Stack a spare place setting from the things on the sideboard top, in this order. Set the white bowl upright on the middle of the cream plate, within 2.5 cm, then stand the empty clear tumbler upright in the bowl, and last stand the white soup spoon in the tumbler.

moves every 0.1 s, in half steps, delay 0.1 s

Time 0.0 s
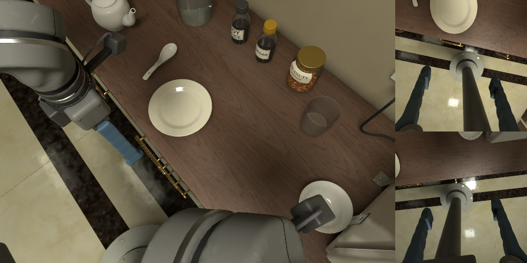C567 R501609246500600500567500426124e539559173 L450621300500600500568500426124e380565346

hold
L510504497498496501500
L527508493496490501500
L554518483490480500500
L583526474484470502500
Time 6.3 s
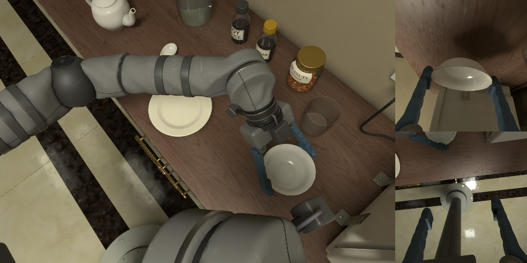C567 R501609246500600500567500426124e539559173 L536659290540579453577499564117e427614327

L379500596
L379500596
L382500596
L381500594
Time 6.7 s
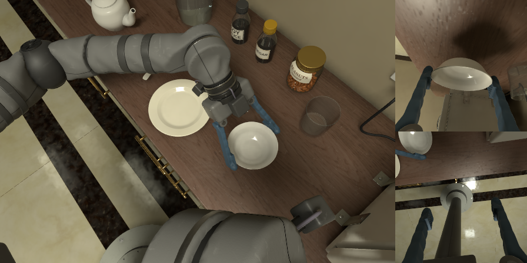C567 R501609246500600500567500426124e539559173 L515659306540579453577499564117e404615340

L379500596e385498536
L379500596
L382500596
L384504592
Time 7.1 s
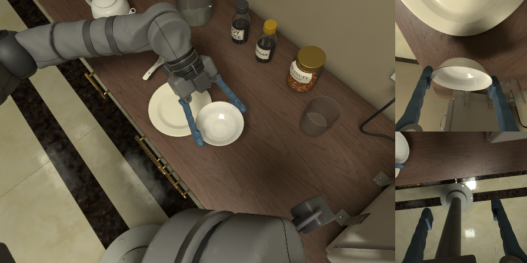C567 R501609246500600500567500426124e539559173 L496659321540579453577500564117e385614345

L392508586
L407516576
L423526561
L445530543
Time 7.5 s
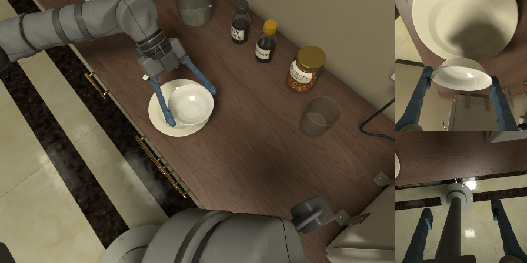C567 R501609246500600500567500426124e539559173 L480660334539579453577500564117e372613347

L462530530
L480522517
hold
hold
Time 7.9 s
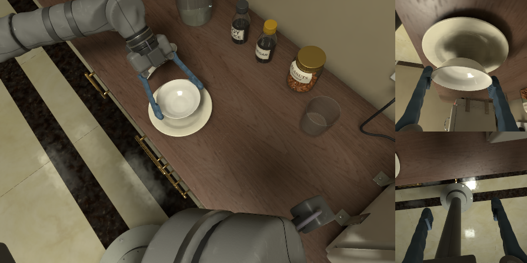C567 R501609246500600500567500426124e539559173 L474665338539579452577500564117e368613347

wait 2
L500500500
L500502500
L498510501
L498520501
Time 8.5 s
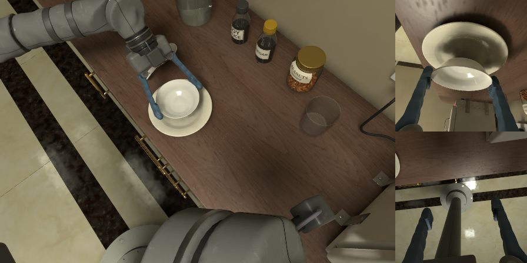C567 R501609246500600500567500426124e539559173 L474665339539579453577500564117e368614346

L498526501
L498526501
L500522500
L500516500
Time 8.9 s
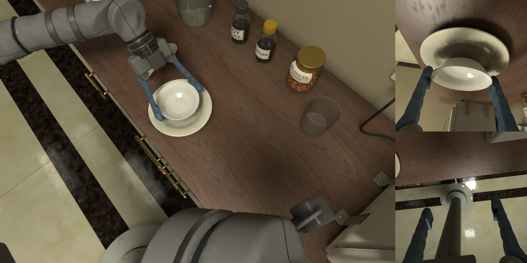C567 R501609246500600500567500426124e539559173 L474669339539579452577500563117e368615346

L500510500
hold
hold
hold
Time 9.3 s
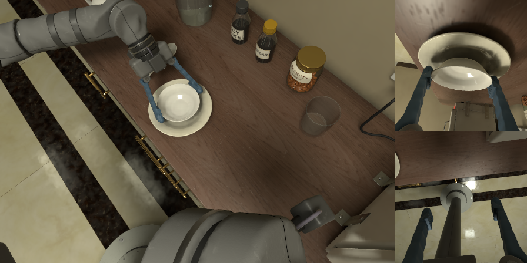C567 R501609246500600500567500426124e539559173 L474670339539579452577500564117e368616346

hold
L500500500500500500510
hold
hold
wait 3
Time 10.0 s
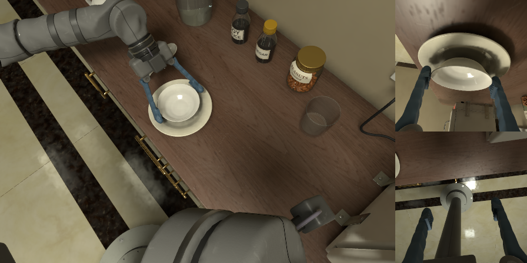C567 R501609246500600500567500426124e539559173 L474671339539579452577500564124e368616346

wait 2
L497484502
L498466507502502499500
L514444505510510500500
L536432501522520499500
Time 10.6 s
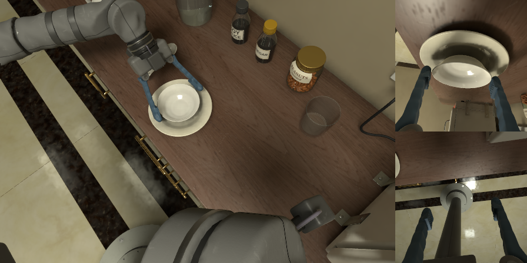C567 R501609246500600500567500426124e539559173 L473667339539579453578499563124e368614346

L569436492533532498500
L593448484543542498500
L608460478550546498500
L618466476553550498497
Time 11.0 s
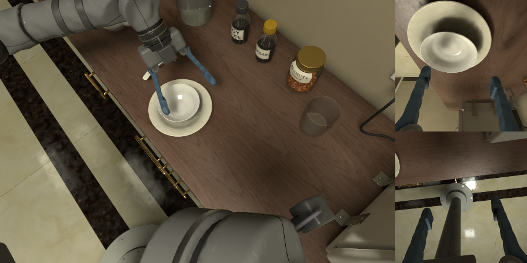C567 R501609246500600500567500426124e539559173 L486658338531587462588488545124e383606347

L621470476555550497500
L623472475555550497496
L623474475556550496500
L623474475555550494500
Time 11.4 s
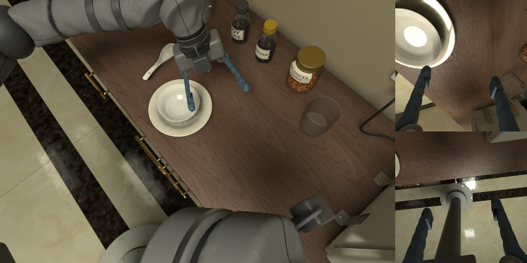C567 R501609246500600500567500426124e539559173 L504654334524595481597478515120e405597343

L626474475555550494500
L626472475555550494497
L626472475555550494500
L626474475556550496500
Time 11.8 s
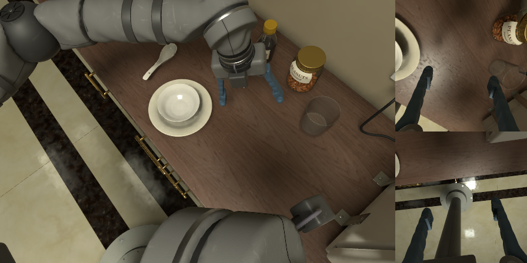C567 R501609246500600500567500426124e539559173 L524650331524597503596477482117e424589333

L626478475556550496500
L624484474555550494500
L620492474554548496500
L612500478549546496497
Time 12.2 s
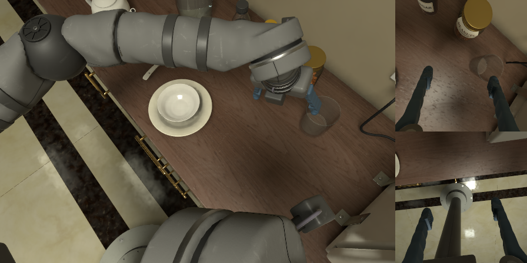C567 R501609246500600500567500426124e539559173 L540647328528594521588484455117e437585322

L597508481544540495500
L580514484536534496497
L561518488529526496497
L544518493522520496500
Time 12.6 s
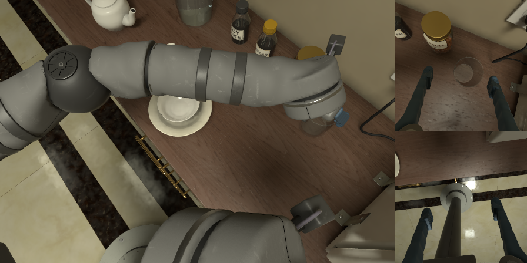C567 R501609246500600500567500426124e539559173 L555648325535587535576496435114e448586308

L528512494
hold
hold
L502502499
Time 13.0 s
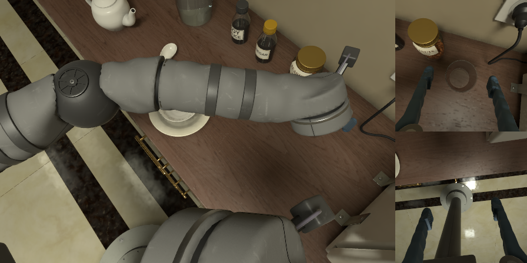C567 R501609246500600500567500426124e539559173 L560650324538584539571500430114e452588302

hold
hold
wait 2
L504512505500500500497
L508524507500500500494
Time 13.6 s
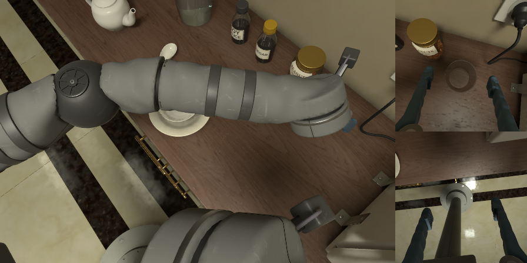C567 R501609246500600500567500426124e539559173 L560650324538584539571500430114e452588303

L510540507
L511548509
L511554509500500500497
L510552510500500500496
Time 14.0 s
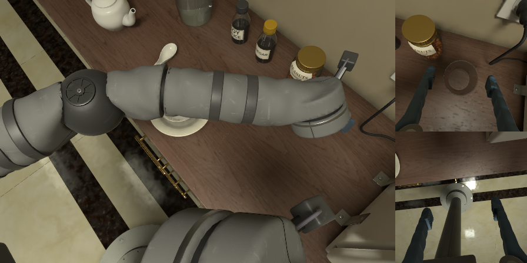C567 R501609246500600500567500426124e539559173 L561655325538584539571500430108e453592300

L508546507
L505536506
L504524502
hold
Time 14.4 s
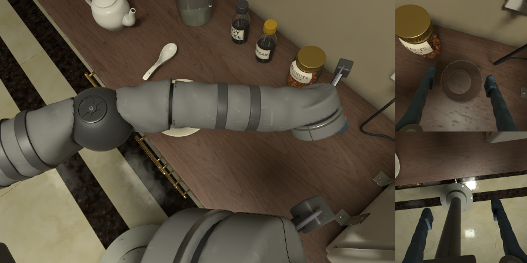C567 R501609246500600500567500426124e539559173 L562662327538584539571500430104e455597296

L501504502
hold
hold
L500500500500500500468
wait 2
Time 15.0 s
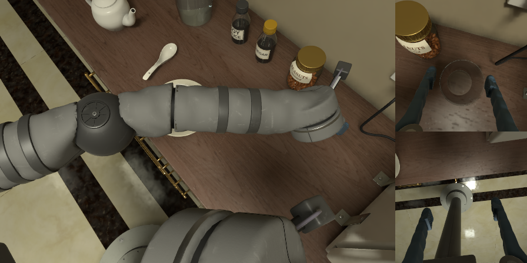C567 R501609246500600500567500426124e539559173 L562664327538584539571500430104e455598295

hold
hold
hold
hold
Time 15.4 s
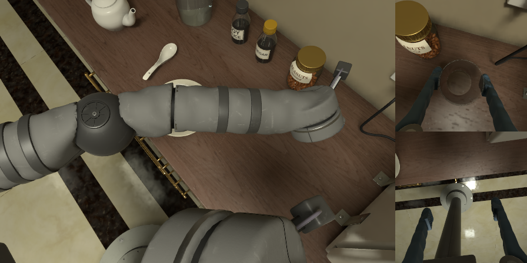C567 R501609246500600500567500426124e539559173 L562664327538584539571500430080e455598295

hold
L500482500500502500500
L496462501500504500500
L485430503500508500500e475460560
L468408506500510500500
L439402512500514500500
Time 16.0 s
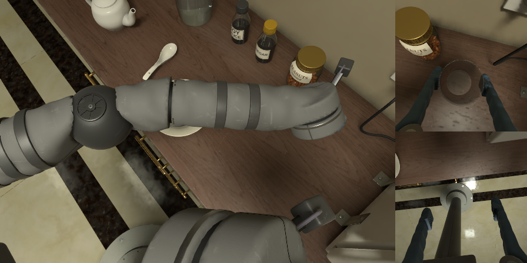C567 R501609246500600500567500426124e539559173 L561658327539584538569500428080e452593302

L409410517500516500500
L379436521500516500500
L362462524498514501500
L353482526498514501500
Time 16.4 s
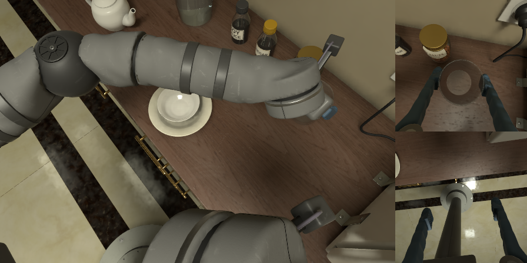C567 R501609246500600500567500426124e539559173 L551646329542583536564501423080e441585318

L348492526497514502500
L347496527498514501500
L347500527498514501500e355496583
L348500526498512501500
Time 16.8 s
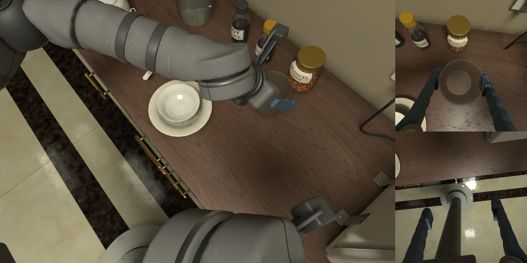C567 R501609246500600500567500426124e539559173 L525643333545583532557500418080e414580339

L348500526500512503500
L350500528500512503500
L350500528500514503500
L353504526498514501500
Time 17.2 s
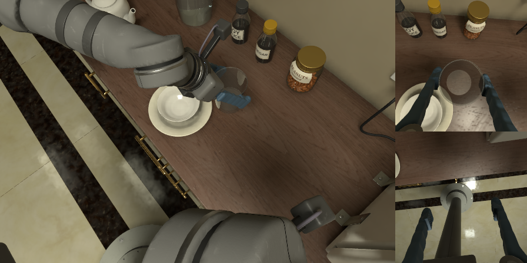C567 R501609246500600500567500426124e539559173 L505643336547583529553500415080e396580346

L362508524498514501500
L381518520498512501500
L401526517498510501500
L429532512
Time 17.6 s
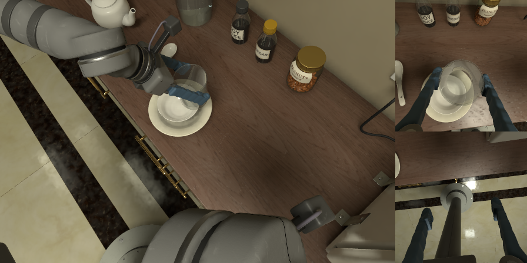C567 R501609246500600500567500426124e539559173 L484645340549584525546500411080e373582349

L453530507500506500500
L475522503
L488512501501502502500
hold
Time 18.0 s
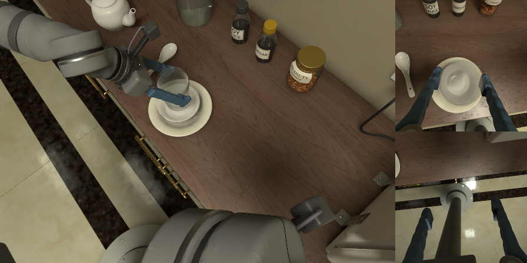C567 R501609246500600500567500426124e539559173 L474649341549584523543500410080e362584349

hold
hold
L500516500
L501532502
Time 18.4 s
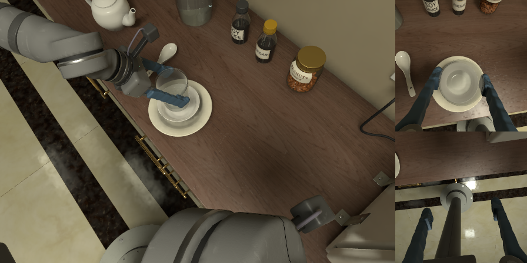C567 R501609246500600500567500426124e539559173 L474650341549584524543500410080e362585349

L500546500
L500548500
L500540500
L500528500
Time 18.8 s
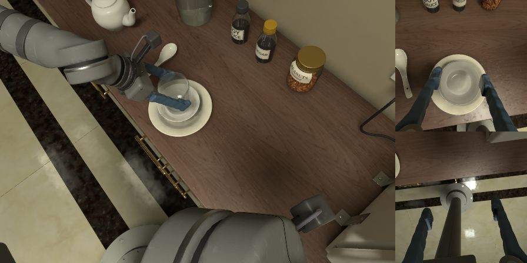C567 R501609246500600500567500426124e539559173 L474656342549584524543500410080e363588349

L500516500
hold
hold
hold
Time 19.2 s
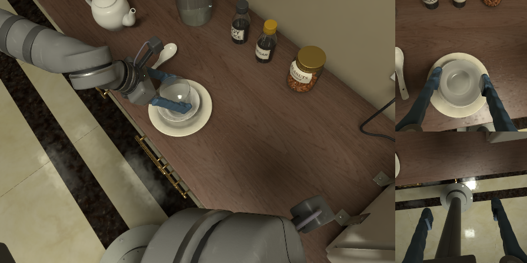C567 R501609246500600500567500426124e539559173 L474659342549584524543501410080e364589349

L499504498500500500526
hold
hold
L498502501
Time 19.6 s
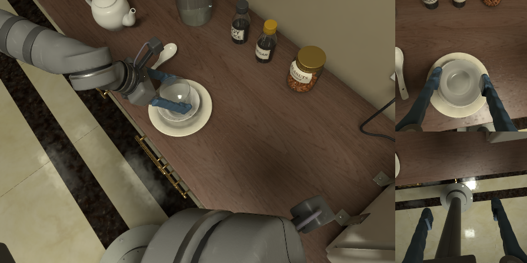C567 R501609246500600500567500426124e539559173 L474659341549584524543501410080e364589349

hold
hold
hold
hold
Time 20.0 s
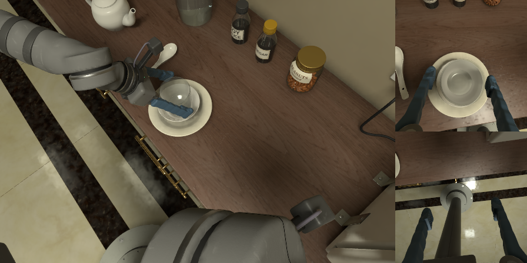C567 R501609246500600500567500426124e539559173 L474659342549584524543501410106e363589349

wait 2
L496484498
L492462496
L483432497498496501500
L473412507498492501484
L453420537495478504500
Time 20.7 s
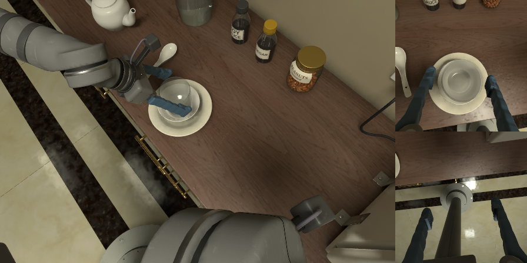C567 R501609246500600500567500426124e539559173 L473653341549584524544500410106e361585349

L435444570493464508461
L422482597490454510500
L417516607491448511460
L421552602491446511475
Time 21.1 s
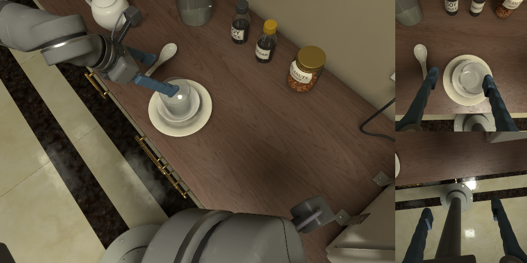C567 R501609246500600500567500426124e539559173 L463645351541586529559499419069e353583348

L430576588491446511491
L445586567493452510500
L460584547494460509500
L472570530496470508500
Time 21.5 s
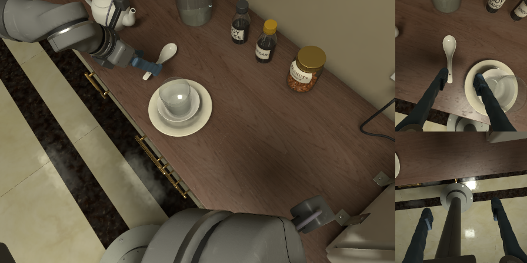C567 R501609246500600500567500426124e539559173 L453654363529590533577499436055e351585347

L483552517496478505500
L491532511
hold
hold
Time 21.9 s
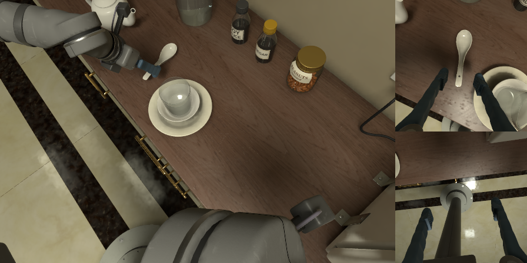C567 R501609246500600500567500426124e539559173 L449664367521591535585500448055e354588348

hold
hold
L501514502500500500493
L501526504500502500489
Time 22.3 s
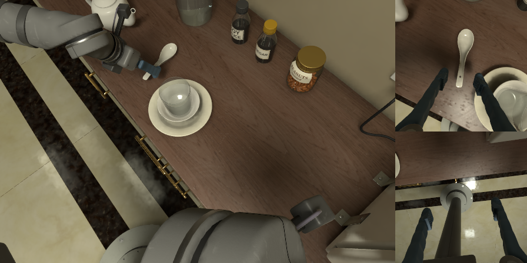C567 R501609246500600500567500426124e539559173 L449665368521591535586500448055e354589348

L503542508
L503548508500500500494
L505546506500500500500
L504538505
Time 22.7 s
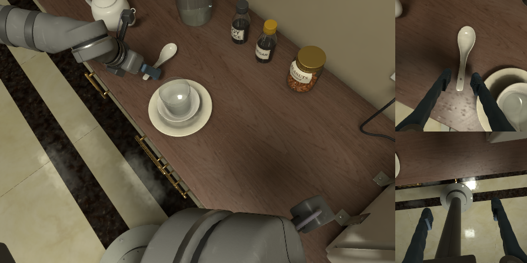C567 R501609246500600500567500426124e539559173 L450670369521591534585500448042e355591348

hold
hold
hold
L500502500
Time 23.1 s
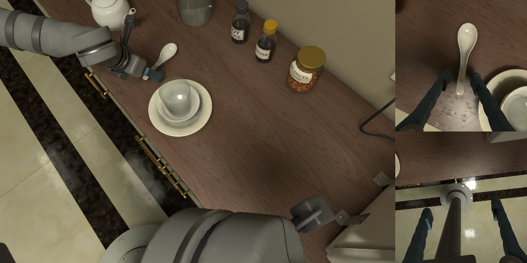C567 R501609246500600500567500426124e539559173 L450674369521591535585500448042e356593348

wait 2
L500500500500500500460
L500500500500500500460
L500500500500500500460
hold
L500500500500500500465
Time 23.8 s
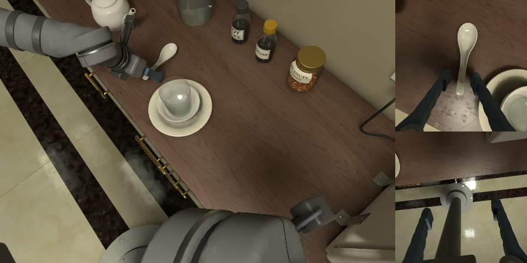C567 R501609246500600500567500426124e539559173 L450674369521591535585500448024e356593348

hold
hold
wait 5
L500484500
L502466499498500501500
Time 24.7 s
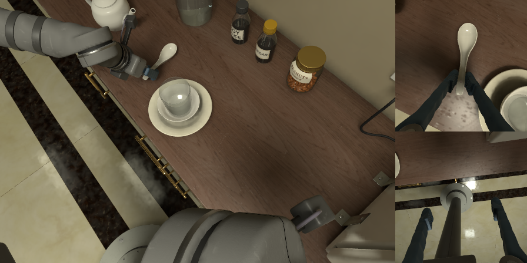C567 R501609246500600500567500426124e539559173 L450674369521591535585500448012e356593348

L502436493491496504500
L505412486482490506500
L510392476471486511500
L516378464461482514500
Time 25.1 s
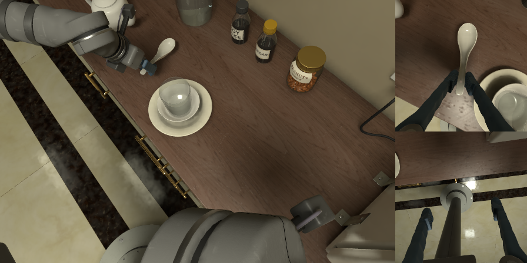C567 R501609246500600500567500426124e539559173 L451663368518594529587498451012e357588349

L522372449453480517500
L529374434450478519500
L537378421450476519500
L541386411450476519500
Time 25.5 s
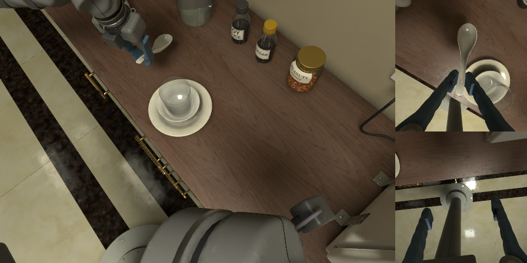C567 R501609246500600500567500426124e539559173 L454644359507600506593495462012e366579349

L547392404449476518500
L547402399449478518500
L551414396449478518500
L551432396451478518500
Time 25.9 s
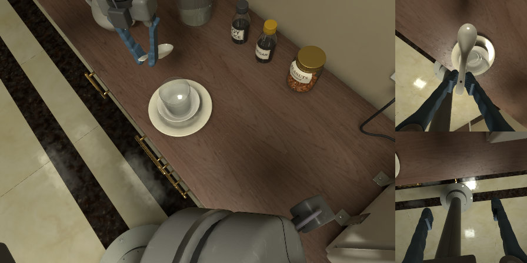C567 R501609246500600500567500426124e539559173 L462628344499598479597496476012e380572348

L547454404457480516500
L540476416462482513500
L532494435470486510500
L525504452478490506500
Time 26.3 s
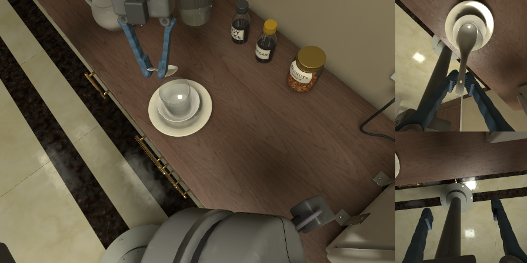C567 R501609246500600500567500426124e539559173 L469623331495591459599499486012e390572346

L514506472
hold
hold
hold
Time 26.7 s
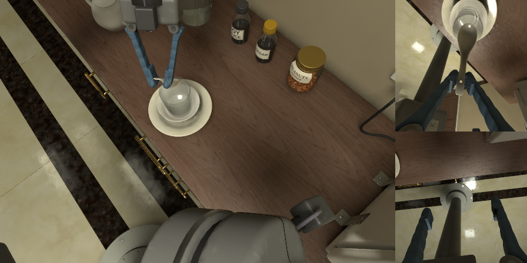C567 R501609246500600500567500426124e539559173 L471624327495588453599500488012e392574346

hold
L500516500
L500536500
L500560500
L500576503
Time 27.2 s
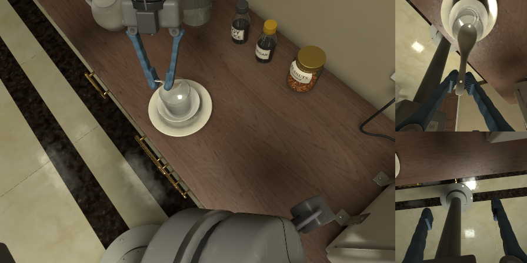C567 R501609246500600500567500426124e539559173 L471628327495588453599500488012e392577347

L500586503
L500586503
L501576502
L501562502
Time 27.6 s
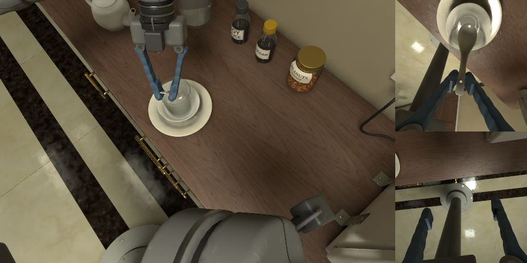C567 R501609246500600500567500426124e539559173 L471641328494588453599500488012e391583347

L501544502
L501530502
L500516500
hold
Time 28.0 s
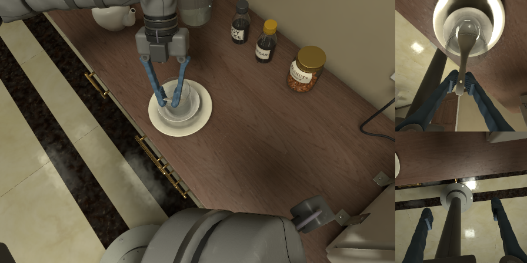C567 R501609246500600500567500426124e539559173 L471646328495588453599500488012e391586347

hold
hold
L500502500500500500533
hold
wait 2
